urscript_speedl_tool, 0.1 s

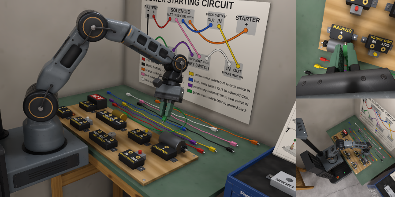R 82 440 1035, -17 89 -41, -91 1 41, 12. Base. Camera 1448, 2 35 94, 100 -4 0

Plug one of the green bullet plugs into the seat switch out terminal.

speedl(in_tool([0.028, 0.293, 0.011, -0.27, -0.49, 0.73]), a=5)
rq_move(255)
set_base([0.000, 0.000, 0.00])
